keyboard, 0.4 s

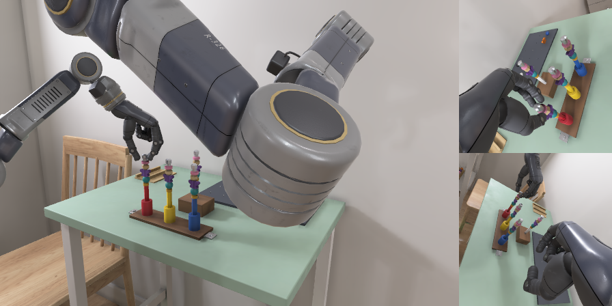R 61 149 625, -11 98 14, -63 -17 75, 14, tips 17 27 106, 17 67 108, 6 44 74, -10 40 66, -21 39 59. L -207 223 800, 2 100 1, -96 3 -29, 16, tips 16 -31 124, 25 -61 126, 6 -62 125, -9 -41 57, -22 -41 51. Base. Camera 391, 1 26 97, 100 -2 0

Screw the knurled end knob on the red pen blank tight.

L> d1 s1 q41 z2 thumb 0 1 0 index -1 -1 0 ring -1 1 7 little 1 1 5
